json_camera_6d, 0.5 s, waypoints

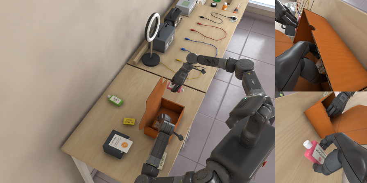R 245 -31 1646, -34 46 82, -40 72 -57, 49, tips 16 15 124, 23 80 125, 7 79 125, -10 42 56, -22 42 51. L 141 209 1522, -36 42 83, -46 70 -55, 53, tips 16 -11 124, 24 -80 125, 7 -79 126, -10 -43 56, -22 -41 51. Base. Camera 1347, -1 -62 -78
{"right": {"position": [0.245, -0.031, 1.646], "rotation": [0.849, 0.524, 0.063, -0.401, 0.719, -0.568], "gripper": 0.049, "thumb": [0.016, 0.015, 0.124], "index": [0.023, 0.080, 0.125], "middle": [0.007, 0.079, 0.125], "ring": [-0.010, 0.042, 0.056], "little": [-0.022, 0.042, 0.051]}, "left": {"position": [0.141, 0.209, 1.522], "rotation": [0.810, 0.584, 0.056, -0.464, 0.696, -0.548], "gripper": 0.053, "thumb": [0.016, -0.011, 0.124], "index": [0.024, -0.080, 0.125], "middle": [0.007, -0.079, 0.126], "ring": [-0.010, -0.043, 0.056], "little": [-0.022, -0.041, 0.051]}, "base": [0.000, 0.000, 0.000]}

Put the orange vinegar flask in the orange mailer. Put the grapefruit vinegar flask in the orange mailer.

{"right": {"position": [0.265, 0.011, 1.519], "rotation": [0.849, 0.522, 0.074, -0.417, 0.750, -0.513], "gripper": 0.034, "thumb": [0.016, 0.029, 0.122], "index": [0.023, 0.074, 0.124], "middle": [0.006, 0.069, 0.123], "ring": [-0.010, 0.042, 0.056], "little": [-0.022, 0.042, 0.051]}, "left": {"position": [0.128, 0.150, 1.400], "rotation": [0.826, 0.561, 0.056, -0.469, 0.738, -0.484], "gripper": 0.080, "thumb": [0.015, 0.001, 0.124], "index": [0.024, -0.094, 0.125], "middle": [0.007, -0.094, 0.126], "ring": [-0.010, -0.040, 0.062], "little": [-0.021, -0.039, 0.056]}, "base": [0.000, 0.000, 0.000]}
